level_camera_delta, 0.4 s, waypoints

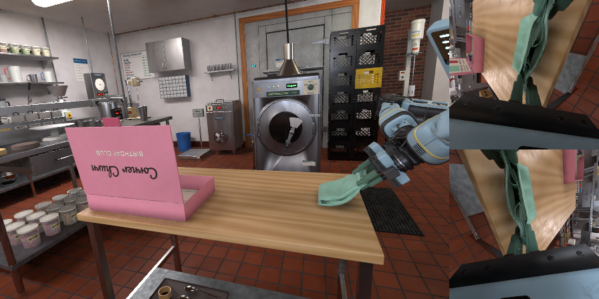R 483 353 906, -74 64 18, -61 -76 22, 8. L 441 351 795, -69 64 33, 61 77 -22, 7. Base. Camera 436, -2 24 97, 100 7 0

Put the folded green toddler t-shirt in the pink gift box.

R453350516481499450499 L453350516483501450498 B500500500
